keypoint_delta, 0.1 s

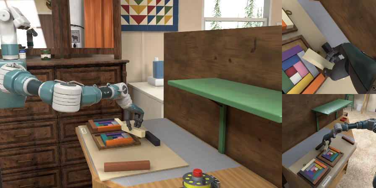R -45 426 1366, -2 100 -1, 74 2 67, 20, tips 15 30 124, 24 66 125, 6 65 125, -10 42 56, -22 42 51. Base. Camera 517, 0 19 98, 100 1 0

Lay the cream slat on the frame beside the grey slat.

R496504527507500514492499483t501511497i499495498m500493498r500500500l501499500
